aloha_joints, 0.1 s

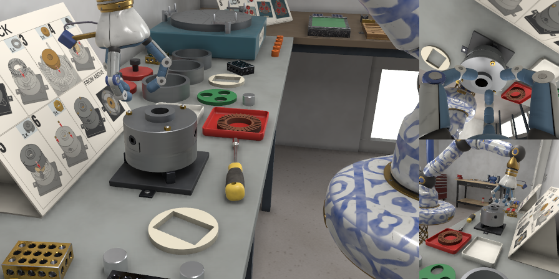R joints -16 39 -25 70 14 83 83, 575 7 149, -15 -1 -99, -3 -100 1, 43, tips 0 -30 133, 25 15 134, -26 15 134. Torso joints 451. Base. Camera 264 733 426, 21 -88 -42, -97 -24 0
[-0.271, 0.685, -0.440, 1.216, 0.251, 1.446, 1.456, 0.30, 0.000, -0.030, 0.133, 0.025, 0.015, 0.134, -0.026, 0.015, 0.134, 0.451, 0.000, 0.000, 0.000]

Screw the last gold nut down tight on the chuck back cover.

[-0.235, 0.605, -0.348, 1.290, 0.177, 1.414, 1.039, 0.50, 0.000, -0.048, 0.146, 0.038, 0.022, 0.145, -0.039, 0.022, 0.145, 0.451, 0.000, 0.000, 0.000]
